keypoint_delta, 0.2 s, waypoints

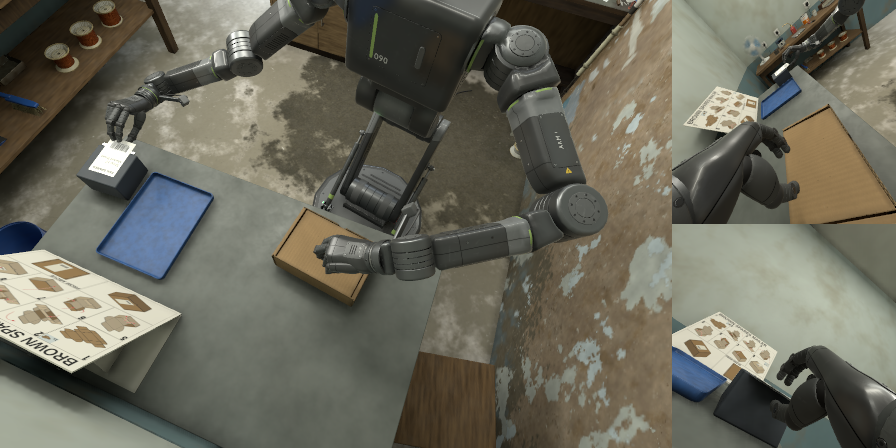R -568 822 622, -28 41 -87, -13 -91 -39, 29, tips 15 25 124, 24 69 125, 6 69 125, -10 40 66, -21 39 60. L 36 748 251, -14 99 4, 94 14 -31, 42, tips 15 -19 125, 24 -75 125, 6 -76 125, -10 -40 66, -21 -39 60. Base. Camera 900, 4 91 41, 100 -4 0

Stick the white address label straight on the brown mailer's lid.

R498501493501505502500497498t500500500i500500500r500500500l500500500 L500500500496499502504501499t500500500i500500500m500500500r500500500l500500500 B500500500
